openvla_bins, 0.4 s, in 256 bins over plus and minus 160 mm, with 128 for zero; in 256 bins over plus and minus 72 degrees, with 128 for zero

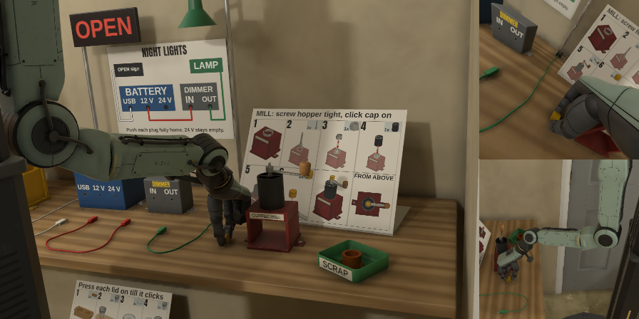R -33 177 1206, 0 96 28, 41 -26 87, 8, tips 20 36 149, 21 73 151, 8 52 90, -13 48 80. Camera 494, -8 -96 -25

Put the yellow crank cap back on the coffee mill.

128 124 127 128 128 128 0 129 138 125 130 118 125 128 128 123 128 128 123
